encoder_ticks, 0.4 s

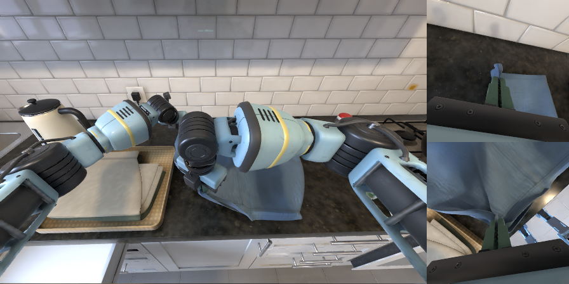R joints 101 10 -84 107 80 -98 131, 385 27 1023, 12 -1 -99, -57 -82 -6, 4. L joints 91 21 -75 61 53 -55 40, 736 145 988, 64 -14 -76, -11 -99 10, 3. Torso joints 483. Base. Head 0 42. Camera 142 0 1412, 74 0 -67, 0 -100 0
3193,2157,1091,3262,2954,938,3533,4,3078,2286,1195,2746,2651,1420,2506,3,483,0,0,2048,2048,2525

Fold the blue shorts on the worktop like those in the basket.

3157,2208,1138,3290,2978,971,3618,1,3115,2228,1193,2738,2627,1355,2539,0,483,0,0,2048,2048,2525
